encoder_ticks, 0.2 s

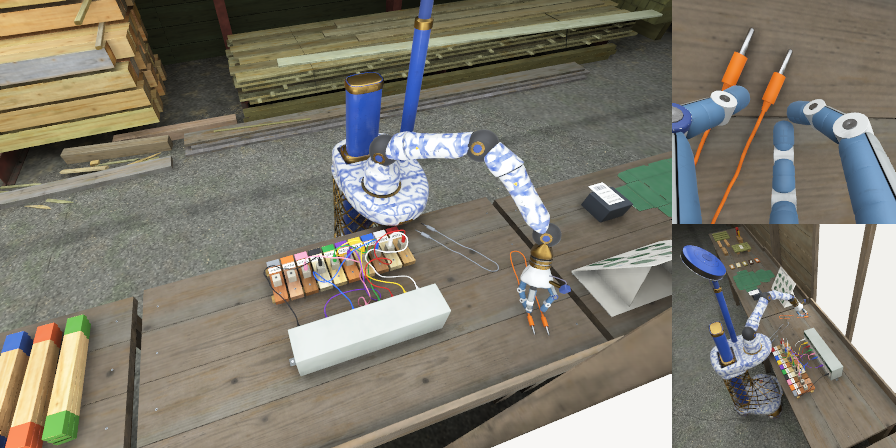R joints -45 61 -24 69 -7 35 156, 676 265 54, 47 -17 -87, -41 -91 -4, 25, tips 0 -39 146, 10 6 147, -10 5 147. Torso joints 579. Base. Camera 962 -458 1092, -61 18 -77, 31 95 -3
1541,2746,1779,2829,1969,2444,3823,25,0,-39,146,10,6,147,-10,5,147,579,0,0,2048

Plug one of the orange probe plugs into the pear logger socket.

1542,2755,1777,2826,1972,2436,3826,25,0,-39,146,10,6,147,-10,5,146,579,0,0,2048
